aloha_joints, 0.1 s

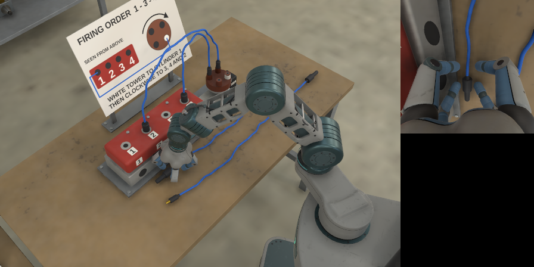R joints 49 -61 34 103 10 33 -102, 611 -87 25, 19 -11 -98, -28 95 -16, 50, tips 0 -34 157, 36 0 157, 0 35 157, -35 0 157. Torso joints 573. Base. Camera 274 655 1214, 19 -59 -78, -96 -28 -2
[0.862, -1.064, 0.592, 1.791, 0.174, 0.582, -1.777, 0.31, 0.000, -0.034, 0.157, 0.036, 0.000, 0.157, 0.000, 0.035, 0.157, -0.035, 0.000, 0.157, 0.573, 0.000, 0.000, 0.000]

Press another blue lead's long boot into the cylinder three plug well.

[0.856, -1.037, 0.607, 1.766, 0.146, 0.613, -1.773, 0.29, 0.000, -0.035, 0.157, 0.035, 0.000, 0.157, 0.000, 0.034, 0.157, -0.034, 0.000, 0.157, 0.573, 0.000, 0.000, 0.000]
